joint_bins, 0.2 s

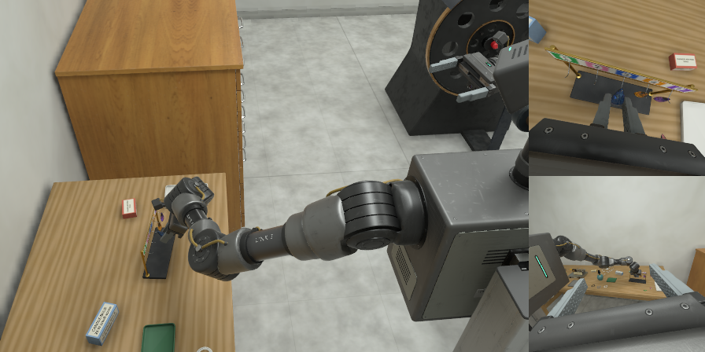R joints 63 28 -27 104 -66 33 -115, 480 -45 573, -24 97 -7, 96 24 12, 110. L joints 21 47 -6 64 -51 -69 -53, 483 698 86, 8 52 -85, 99 -10 3, 21. Torso joints 877. Camera -502 503 1184, 74 -8 -67, -10 -100 1

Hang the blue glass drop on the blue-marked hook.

128 128 128 128 128 128 128 255 127 129 121 130 136 127 128 37 128
